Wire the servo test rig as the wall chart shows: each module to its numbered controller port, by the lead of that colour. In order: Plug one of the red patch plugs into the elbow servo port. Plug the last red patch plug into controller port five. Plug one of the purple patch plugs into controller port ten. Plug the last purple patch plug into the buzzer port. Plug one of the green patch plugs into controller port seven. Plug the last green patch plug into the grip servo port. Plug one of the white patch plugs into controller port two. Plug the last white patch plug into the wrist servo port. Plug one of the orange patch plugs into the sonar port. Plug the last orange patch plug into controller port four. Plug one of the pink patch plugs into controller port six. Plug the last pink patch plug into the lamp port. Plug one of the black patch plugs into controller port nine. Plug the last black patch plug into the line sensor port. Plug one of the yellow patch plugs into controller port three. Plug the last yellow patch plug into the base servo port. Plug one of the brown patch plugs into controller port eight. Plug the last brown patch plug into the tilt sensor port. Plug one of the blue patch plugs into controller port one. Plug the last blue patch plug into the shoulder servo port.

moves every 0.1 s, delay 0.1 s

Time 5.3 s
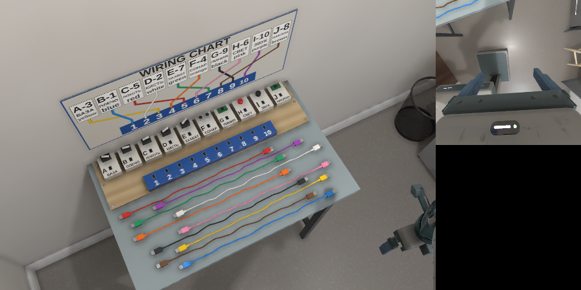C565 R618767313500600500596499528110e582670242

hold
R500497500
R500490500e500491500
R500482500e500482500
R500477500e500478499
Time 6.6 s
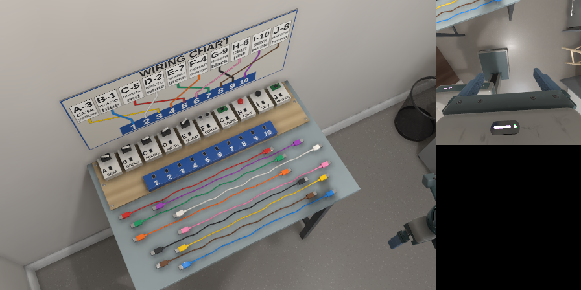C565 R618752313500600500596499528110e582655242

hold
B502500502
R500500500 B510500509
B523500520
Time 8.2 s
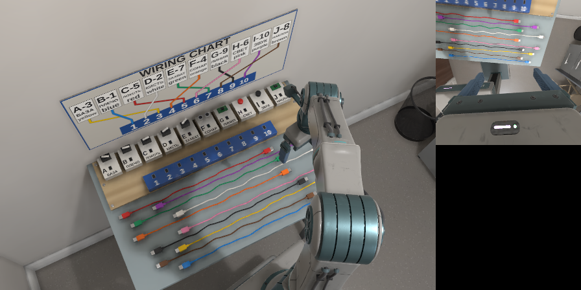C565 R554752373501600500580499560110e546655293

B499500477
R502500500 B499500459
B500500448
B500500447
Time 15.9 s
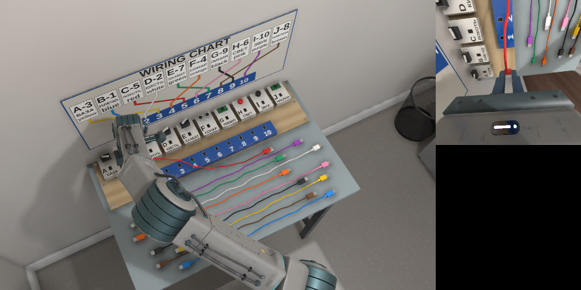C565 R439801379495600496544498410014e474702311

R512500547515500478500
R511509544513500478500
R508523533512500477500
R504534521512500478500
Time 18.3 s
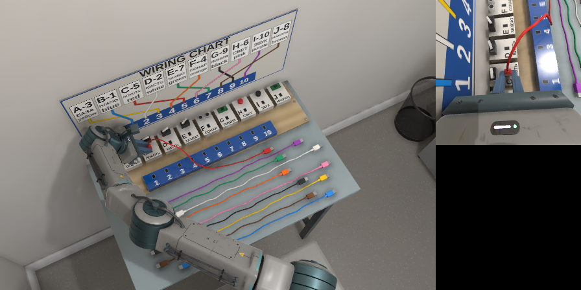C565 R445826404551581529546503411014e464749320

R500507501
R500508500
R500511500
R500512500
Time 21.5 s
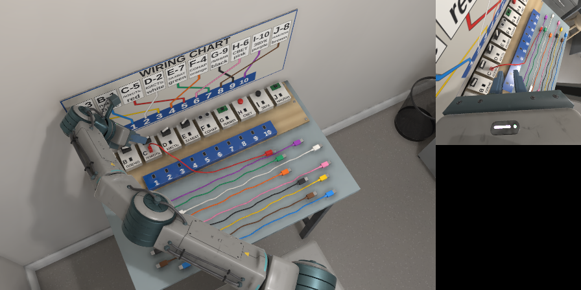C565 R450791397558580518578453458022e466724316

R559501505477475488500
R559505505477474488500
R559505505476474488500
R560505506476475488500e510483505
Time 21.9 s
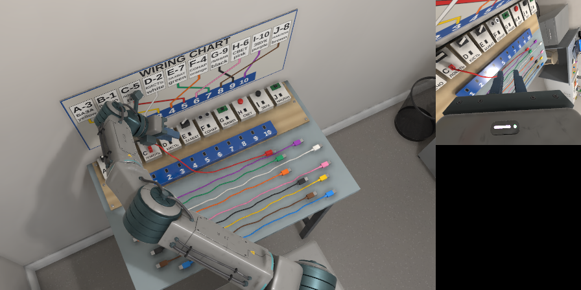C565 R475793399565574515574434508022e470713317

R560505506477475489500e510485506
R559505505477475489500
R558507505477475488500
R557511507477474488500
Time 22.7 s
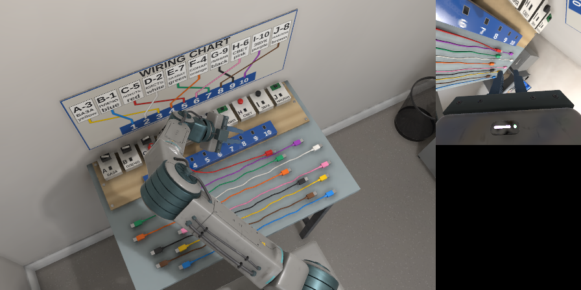C565 R524803404575562521513454588022e479706328

R547532505477475488500
R543537505477474489500
R534539505478476490500
R521537504481480491500
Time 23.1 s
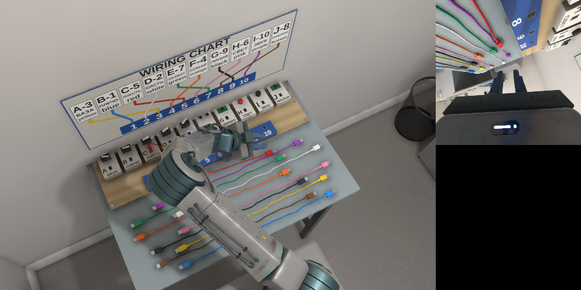C565 R543818406576558529473487595022e480716337

R510531502487486494500
R504523501495493497500
R501515500
hold
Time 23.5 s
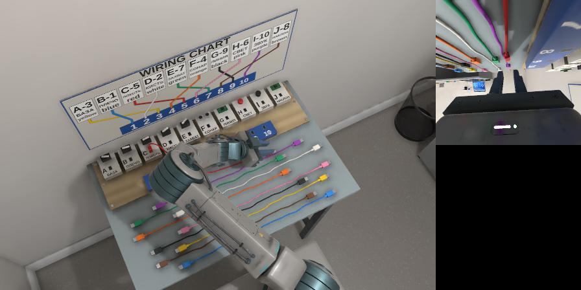C565 R546829407576557533460500592022e479726339

R499501500500500501500
hold
hold
hold
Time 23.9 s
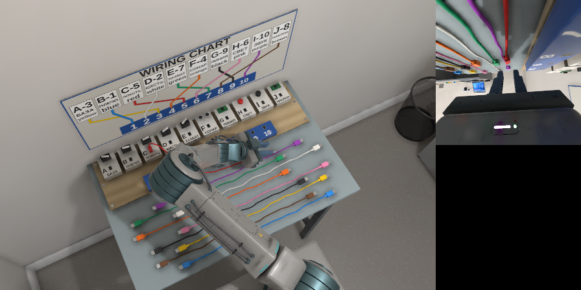C565 R545829407575557533460500592022e479726339

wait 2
R502510500
R503519500500501500500e497520504
R502520501
R500515500
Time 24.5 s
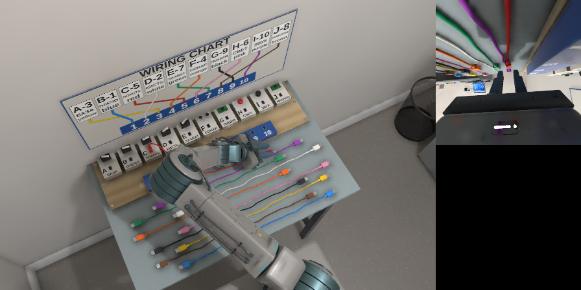C565 R546835407576557532461500592022e478732341

R500508500
hold
hold
R500501500500500500478
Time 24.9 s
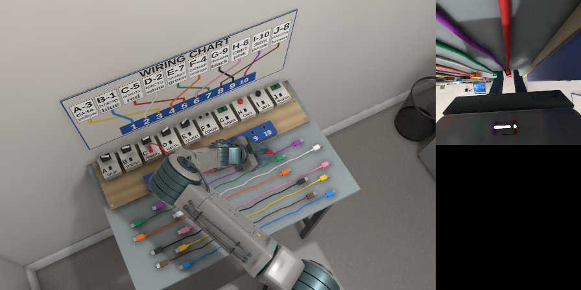C565 R546837407576557532461500592022e478733341

hold
hold
hold
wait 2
R500494500
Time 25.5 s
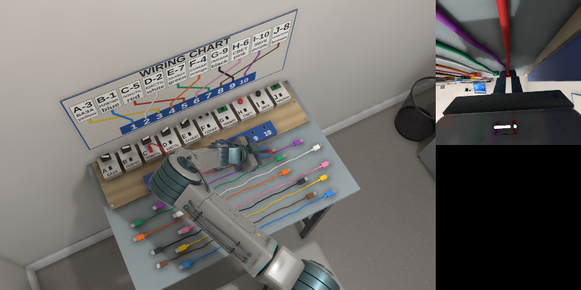C565 R546837407576557532461500592011e478734341

R500487500501501502500
R499480500503505507500
R497476499504509512500
R495472498505512516500
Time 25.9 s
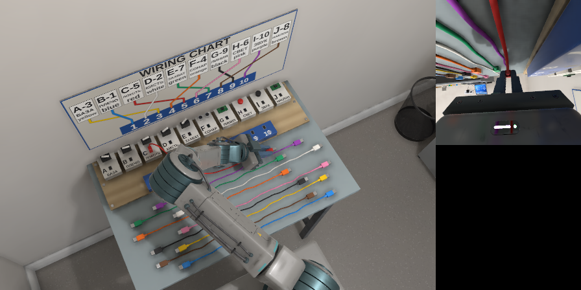C565 R545831407573561530466495594011e482722341

R492470498506513518500
R488470497507513519500
R484471497507513519500
R480473497507514519500
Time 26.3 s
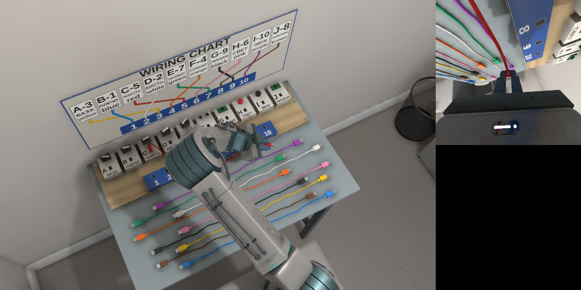C565 R541818406560576524487479597011e494700341

R477475496506514519500
R473478496506513518500
R470480496507513518500
R467483496507514519500
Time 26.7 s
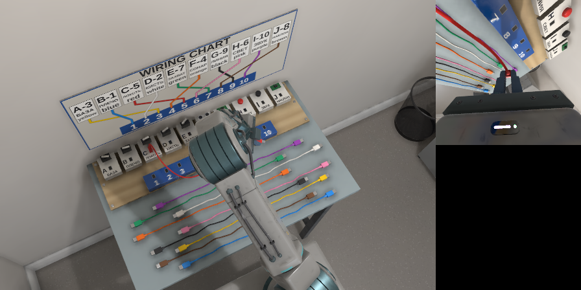C565 R531808404542588522514470594011e505686336

R466486496506513519500
R465488496506513519500
R464490496507513519500
R463492496507513519500
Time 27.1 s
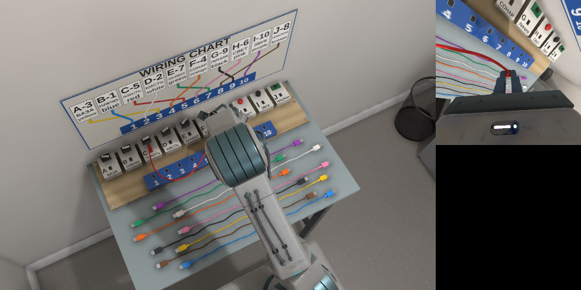C565 R516802403520595525541468585011e512678331

R463494496507513519500
R462497496507513519500
R463501497507513519500
R471512498507513519500
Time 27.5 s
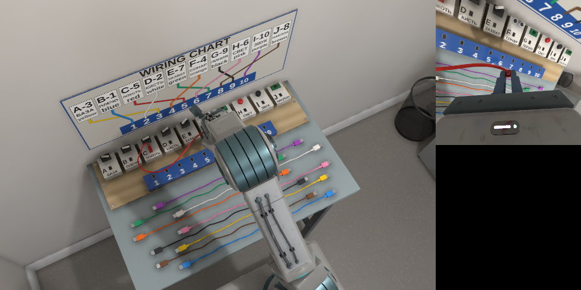C565 R500800401500594534565474572011e514675329

R480522499507513519500
R489529501507513519500
R495531502507513519500
R498530502506511517500
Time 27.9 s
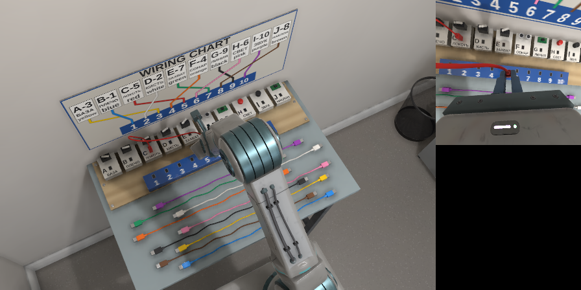C565 R492809401482587545583488555011e520681340

R499526501505509514500
R499520500503505508500
R499514499501502503500
R500507500
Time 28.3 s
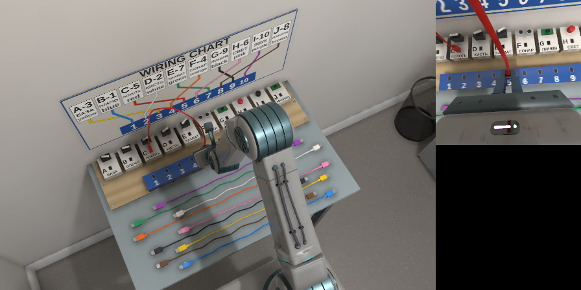C565 R491819401474581553589500545011e524688350

hold
hold
hold
hold
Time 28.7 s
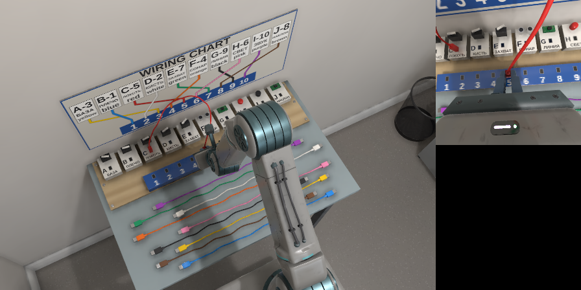C565 R491821401474581553589500545011e524689351

hold
hold
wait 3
R499504501
R499508502500500501500
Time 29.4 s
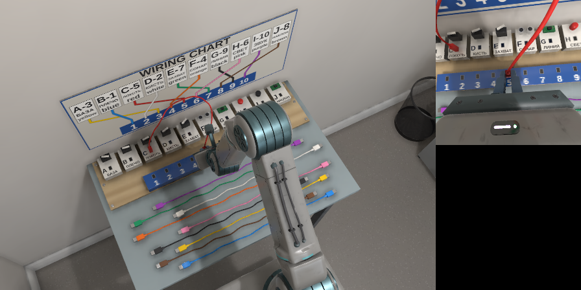C565 R491821402474581553589500545011e523689351

R500509501
R501508500
R500506500
R499505500
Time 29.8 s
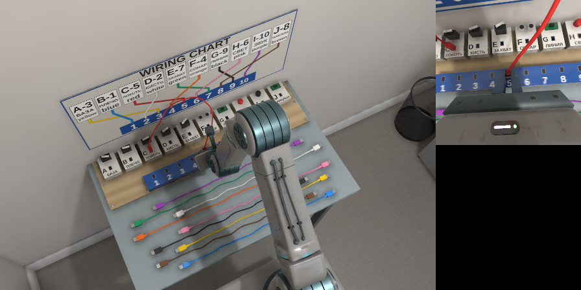C565 R491825402473581553589501545011e524692353

R500505500
R500504500
R500502500
hold
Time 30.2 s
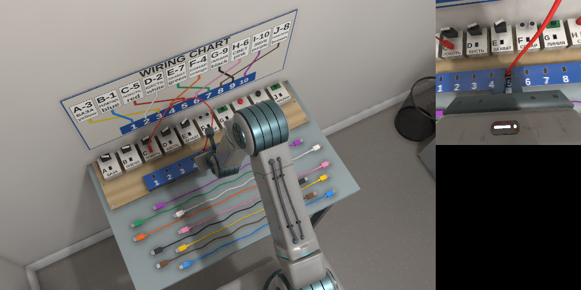C565 R491826402473580553589501545011e523694354

hold
R500506500e502506505
R500511500
R500515500
R500519500
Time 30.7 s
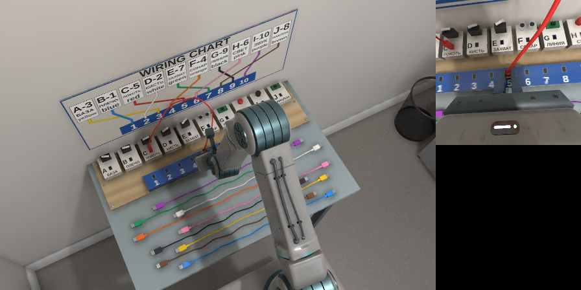C565 R491826402472579554589501545011e524694355

R500519500
hold
hold
R501517498
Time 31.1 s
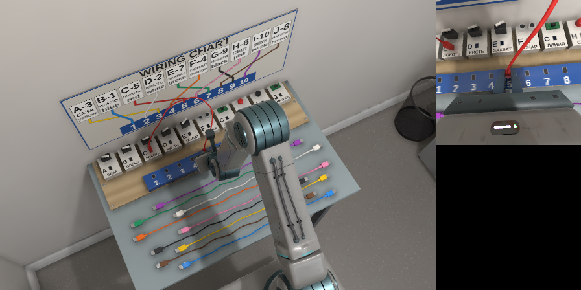C565 R491827402472578555589501545011e524695356

R501515498
R501507498
R501497498
R501490498
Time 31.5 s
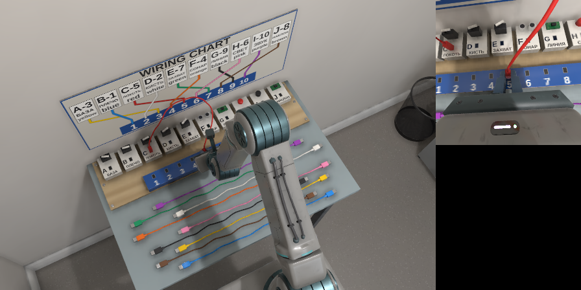C565 R491827402472580554589501545011e524694355

R501485499
R500490500
hold
R500499500
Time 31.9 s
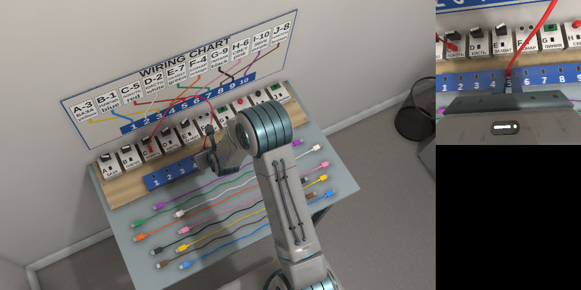C565 R491822402473581553589501545011e525691352

hold
hold
hold
hold
hold
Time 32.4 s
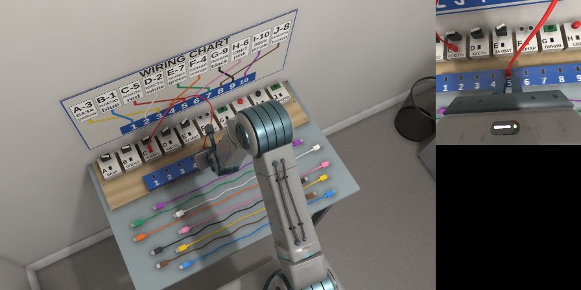C565 R491822402473581553589501545011e525690352

R499504503505500501500
R499508505508501502500
R499509503506501502500
R500507501
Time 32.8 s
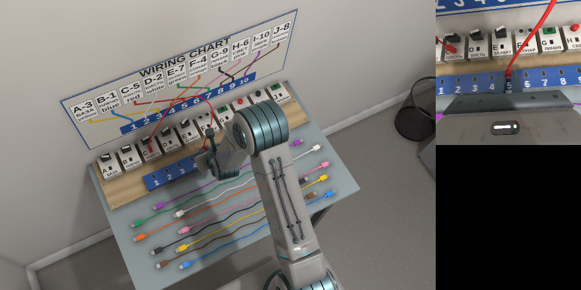C565 R491825403472576559590499544011e523694355

R500506500
R500506500
R500505500
R500504500
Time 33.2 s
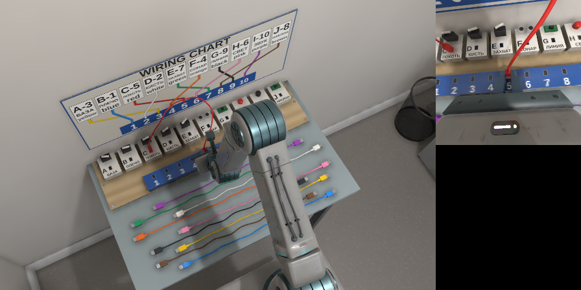C565 R491827403472575559590499544011e523697356

hold
hold
hold
R500506500
R500510500
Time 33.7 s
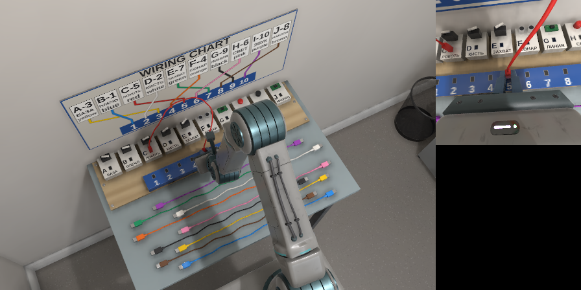C565 R490828403471575559590499544011e522698357

R501513500
R501514500
hold
hold
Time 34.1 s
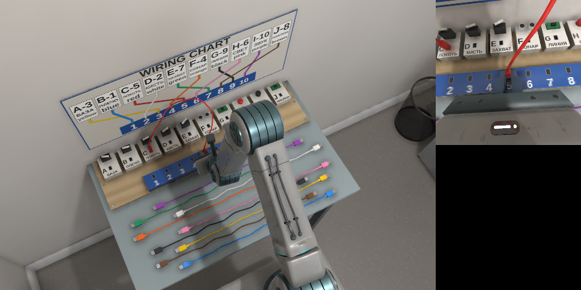C565 R491830403471574560590499544011e522700358

R500504500
R500500500
R500499500
hold
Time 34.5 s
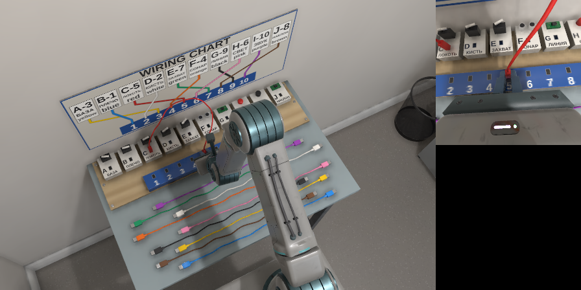C565 R490830403472575559590499544011e522699358

hold
R501499500500500500511
hold
hold
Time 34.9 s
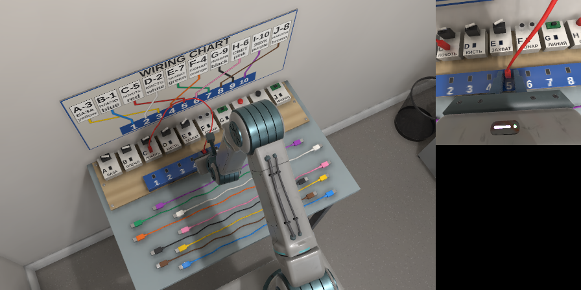C565 R491829403472576559590499544022e522699358

hold
R501497498
R503493494
R505487489
R508481483
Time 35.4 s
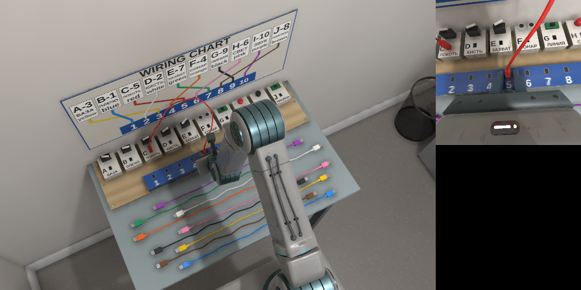C565 R492827401472576559590499544022e523696356

R510474479498495495500
R512467475494486487500
R510460477490478481500
R508455484489474477500
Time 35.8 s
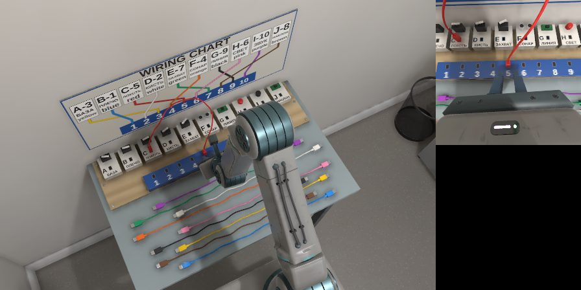C565 R496815392474582551582492556022e526679342

R511456494489473476500
R519460503490473475500
R533469511491473475500
R544481515492474476500
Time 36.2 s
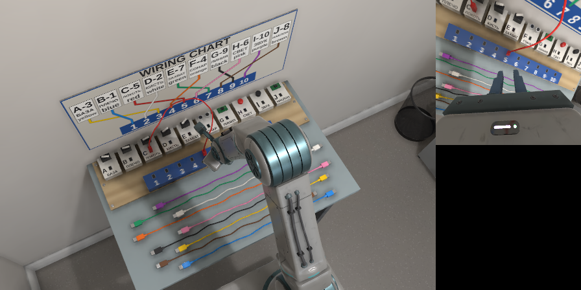C565 R502797390489595531548478585022e529668327

R550493519493475476500
R551500520495476477500
R551503520497478478500
R552504521498481478500
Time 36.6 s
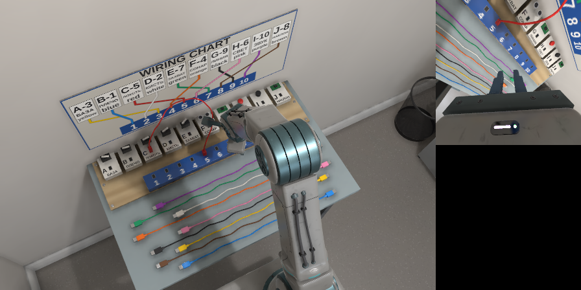C565 R523795398513597522506477597022e531670332

R550507521499483478500
R549510521500485479500
R547515520501488480500
R545520519501490480500
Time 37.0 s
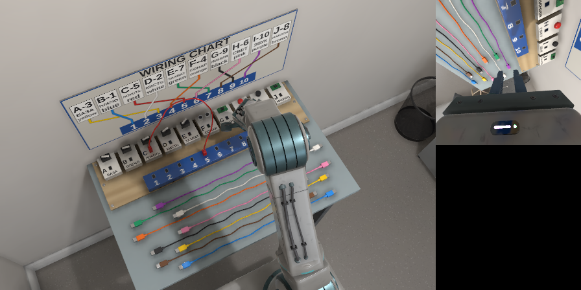C565 R545798407537589526477481595022e525677339

R541526518501491480500e454541521
R538530517502493480500e446554521
R533534515502495480500
R528538512502496481500
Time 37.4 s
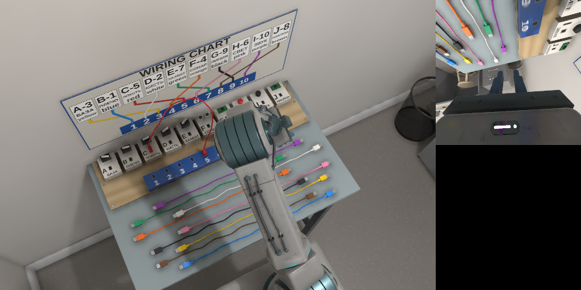C565 R563810414557575533461490592022e506698348

R522538509501497482500
R513534506501498484500
R506528503501499489500
R502521501
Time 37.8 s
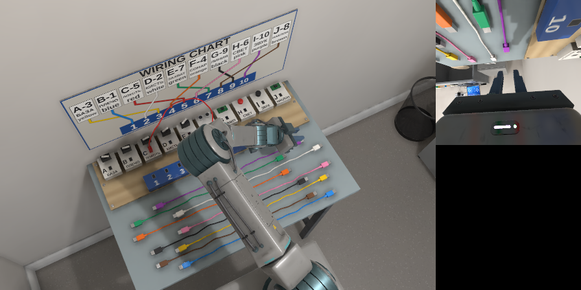C565 R571825417572559535456500590022e492725352

R500513500
R500506500500500500500
R500502500
hold
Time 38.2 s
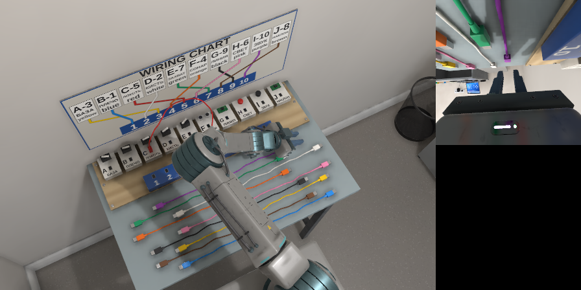C565 R571830417574557536456500590022e491729353

hold
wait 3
R499510500
R499519500500501500500
R499519500
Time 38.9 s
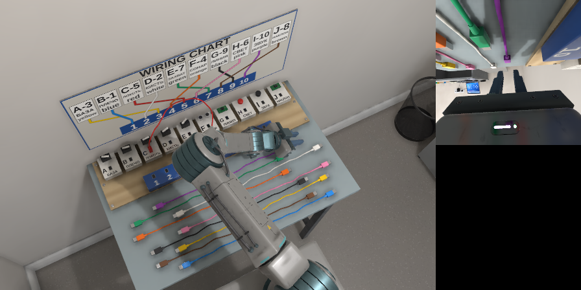C565 R571833417574557535456500590022e491733354

R500514500
R500508500501500500500
hold
hold
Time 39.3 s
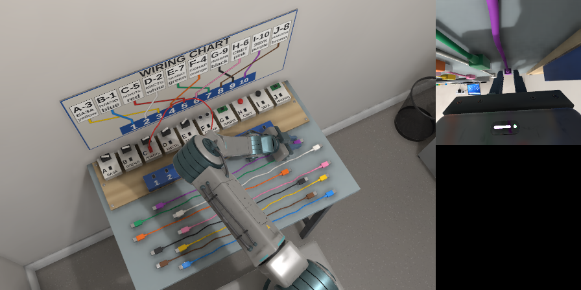C565 R571838417574557535457500590022e490737354

hold
R500500500500500500478
hold
hold
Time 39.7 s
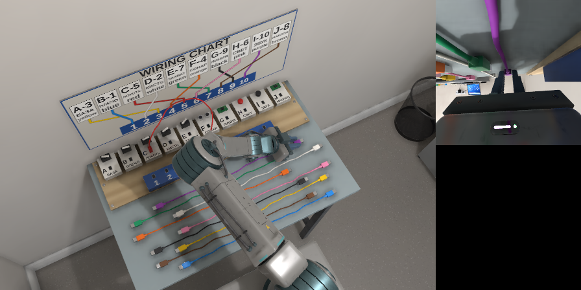C565 R571838417574557535457500590014e490737354

hold
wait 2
R500492500
R500485499498500501500
R499480498491501505500
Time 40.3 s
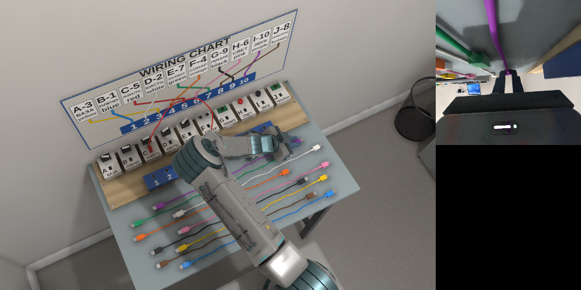C565 R571835417574558535457500590014e491733354

R498477497483501509500
R497472498478502513500
R495468499476503516500
R492465501477505517500
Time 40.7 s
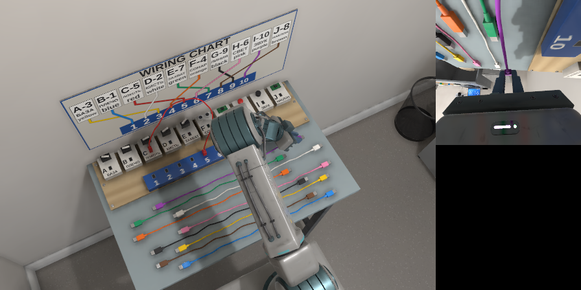C565 R569823416563576513458519589014e522705361

R489465502478506518500
R485467504482506520500
R481469507487507522500
R477472512492507524500
